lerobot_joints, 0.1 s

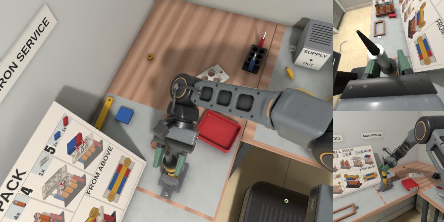R joints 17 41 81 -122 -87 -125, 577 13 174, 1 88 -47, 100 -1 0, 43. Torso joints 521. Camera 480 141 828, 21 -36 -91, -94 -34 -8
{"j1.pos": 16.5, "j2.pos": 41.1, "j3.pos": 81.0, "j4.pos": -121.8, "j5.pos": -87.5, "j6.pos": -125.1, "grip.pos": 46, "t1.pos": 521.1}

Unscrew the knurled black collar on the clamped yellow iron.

{"j1.pos": 16.9, "j2.pos": 30.4, "j3.pos": 99.3, "j4.pos": -107.9, "j5.pos": -66.9, "j6.pos": -123.9, "grip.pos": 46, "t1.pos": 521.1}
